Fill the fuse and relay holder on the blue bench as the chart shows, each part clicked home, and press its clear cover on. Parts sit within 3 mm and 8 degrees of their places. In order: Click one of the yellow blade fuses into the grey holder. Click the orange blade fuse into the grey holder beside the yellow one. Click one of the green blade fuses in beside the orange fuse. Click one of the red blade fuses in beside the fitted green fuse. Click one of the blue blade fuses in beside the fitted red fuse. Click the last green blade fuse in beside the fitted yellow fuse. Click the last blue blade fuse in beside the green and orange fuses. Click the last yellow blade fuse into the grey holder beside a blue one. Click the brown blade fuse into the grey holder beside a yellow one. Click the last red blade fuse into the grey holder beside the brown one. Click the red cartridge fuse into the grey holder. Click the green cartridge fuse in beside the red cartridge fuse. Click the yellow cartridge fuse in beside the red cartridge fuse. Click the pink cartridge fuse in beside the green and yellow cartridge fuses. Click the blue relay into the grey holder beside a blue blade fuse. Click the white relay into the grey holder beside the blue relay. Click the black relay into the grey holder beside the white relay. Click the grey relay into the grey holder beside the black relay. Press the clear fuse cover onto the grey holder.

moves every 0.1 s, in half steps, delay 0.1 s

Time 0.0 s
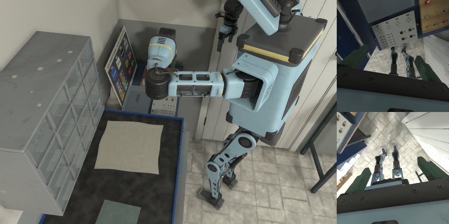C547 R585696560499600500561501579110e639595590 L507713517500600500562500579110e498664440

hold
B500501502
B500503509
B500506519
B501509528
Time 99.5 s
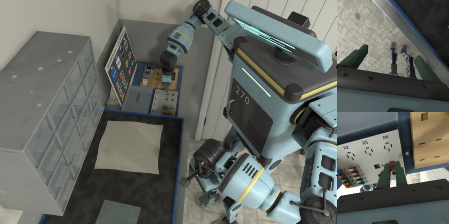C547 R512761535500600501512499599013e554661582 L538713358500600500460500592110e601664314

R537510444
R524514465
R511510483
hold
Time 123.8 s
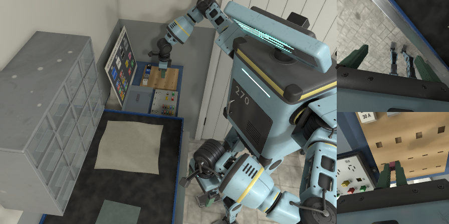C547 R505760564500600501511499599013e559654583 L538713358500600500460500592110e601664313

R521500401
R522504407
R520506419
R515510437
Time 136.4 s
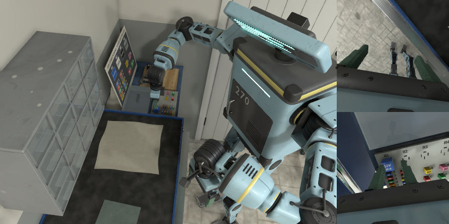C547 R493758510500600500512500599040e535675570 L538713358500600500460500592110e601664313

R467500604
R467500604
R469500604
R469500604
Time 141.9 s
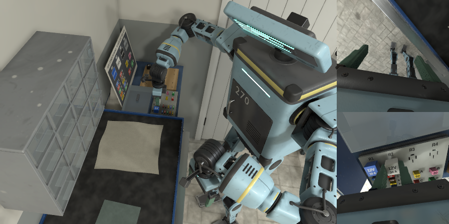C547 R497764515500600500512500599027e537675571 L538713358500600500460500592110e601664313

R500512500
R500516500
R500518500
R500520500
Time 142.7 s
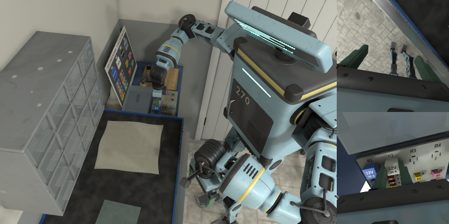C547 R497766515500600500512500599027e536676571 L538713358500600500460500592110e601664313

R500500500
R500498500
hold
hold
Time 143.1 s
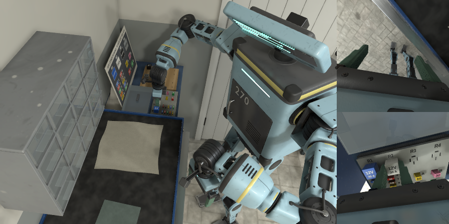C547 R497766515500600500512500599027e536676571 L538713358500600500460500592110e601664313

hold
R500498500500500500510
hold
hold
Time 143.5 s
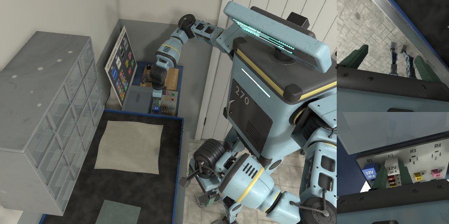C547 R497766515500600500512500599037e536676571 L538713358500600500460500592110e601664313

hold
R500498500
R500482500
R498466506
R493468530
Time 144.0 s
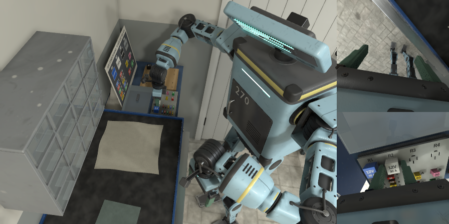C547 R497763515500600500512500599037e537674572 L538713358500600500460500592110e601664313

R489478561500500500503
R484490587
R481496601
R481500607
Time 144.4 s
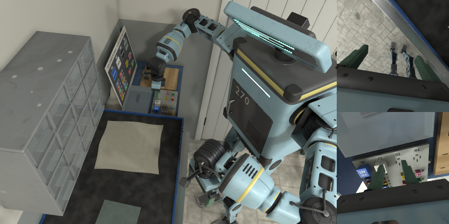C547 R494759530500600500512500599040e544667577 L538713358500600500460500592110e601664313

R481500605
R479500607
R479500607
R481502607
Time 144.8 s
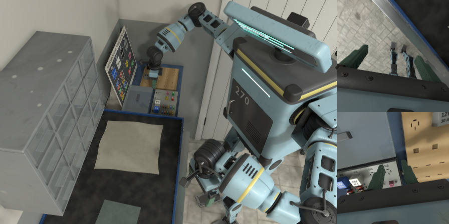C547 R490759553500600500512500599040e549662580 L538713358500600500460500592110e601664313

R481500607
R479500607
R479500607
R479502605
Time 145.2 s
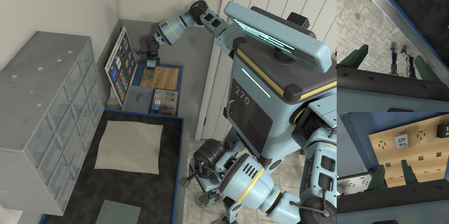C547 R486759576500600500512500599040e550662580 L538713358500600500460500592110e601664313

R479502605502500500500
R481506599
R484512589
R489518563
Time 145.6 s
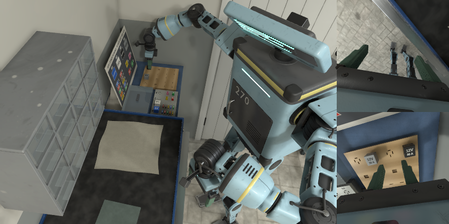C547 R482759598500600500512500599040e545668577 L538713358500600500460500592110e601664313

R494522538
R497516516
R498508506
hold
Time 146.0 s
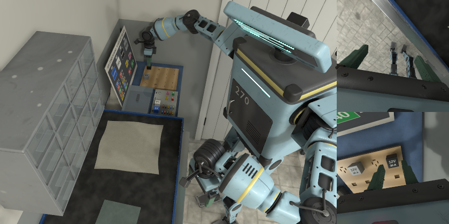C547 R481763605500600500512500599040e542672575 L538713358500600500460500592110e601664313

hold
hold
R500514500
R502530498
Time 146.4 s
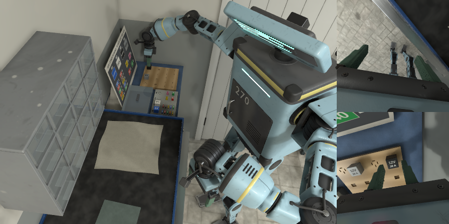C547 R481764605500600500512500599040e542673575 L538713358500600500460500592110e601664313

R502534498
R500526500
R500516500
R500508500
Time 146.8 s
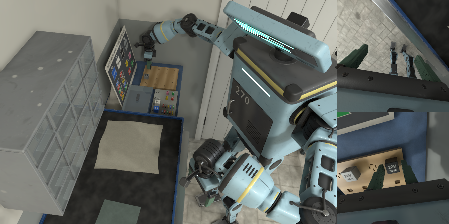C547 R481770605500600500512500599040e540677573 L538713358500600500460500592110e601664313

hold
hold
R500500500500500500460
hold
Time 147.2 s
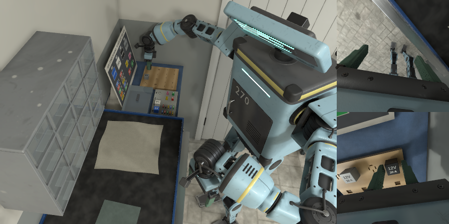C547 R481770605500600500512500599032e540677573 L538713358500600500460500592110e601664313

hold
hold
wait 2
R500478498
R502458492
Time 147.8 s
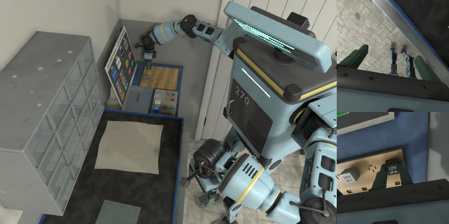C547 R481770605500600500512500599027e540676574 L538713358500600500460500592110e601664313

R509446470
R515452439
R520466417
R523484403
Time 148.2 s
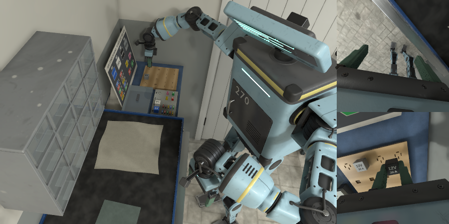C547 R483759596500600501512499599027e548664579 L538713358500600500460500592110e601664313

R525496395
R525498393
R523500395
R523500395
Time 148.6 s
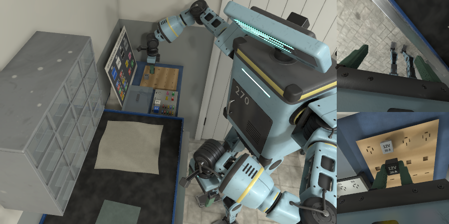C547 R488758573500600501512499599027e551659580 L538713358500600500460500592110e601664313

R523500397
R525500395
R525500397
R525500397
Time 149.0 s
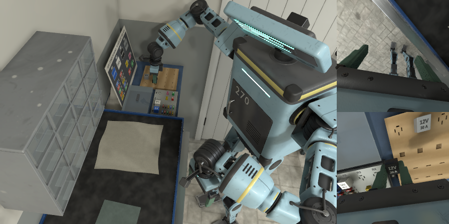C547 R493758551500600501512499599027e549661580 L538713358500600500460500592110e601664313

R523502405
R520506413
R515510435
R510514459498500500500
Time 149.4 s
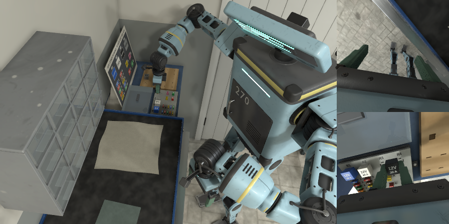C547 R497759531500600501512499599027e545667577 L538713358500600500460500592110e601664313

R505510480
R502506494
hold
hold
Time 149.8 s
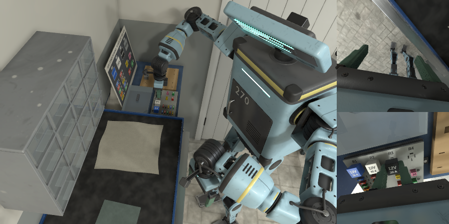C547 R498761528500600500512500599027e544668577 L538713358500600500460500592110e601664313

hold
R498502500
R498504500
R500508500
R502508500
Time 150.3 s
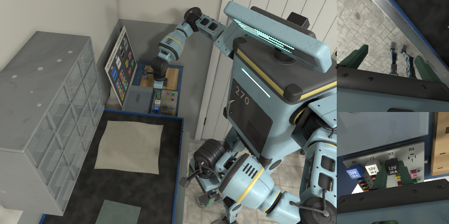C547 R498762528500600500512500599027e543669576 L538713358500600500460500592110e601664313

R500510500
R500510500
R500512500
R500514500
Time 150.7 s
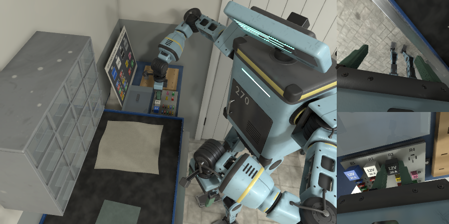C547 R498764528500600500512500599027e543670576 L538713358500600500460500592110e601664313

R500516500
R500518500
R500522500
R500524500
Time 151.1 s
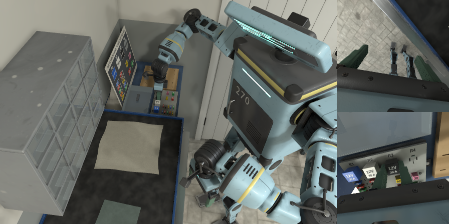C547 R498766528500600500512500599027e543671576 L538713358500600500460500592110e601664313

hold
hold
R500508500
R500500500
R500498500
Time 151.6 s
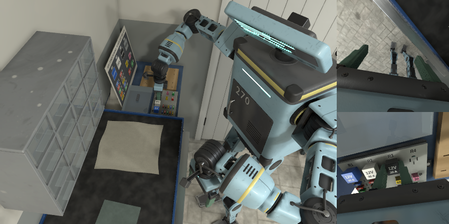C547 R498766528500600500512500599027e543671576 L538714358500600500460500592110e601665313

hold
hold
hold
R500498500500500500510
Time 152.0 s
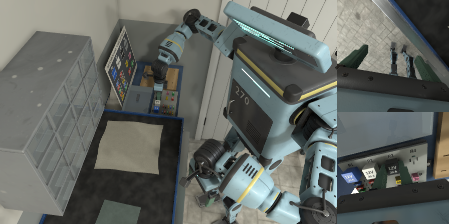C547 R498766528500600500512500599027e543671576 L538713358500600500460500592110e601664313

hold
hold
hold
R500498500
R500482500
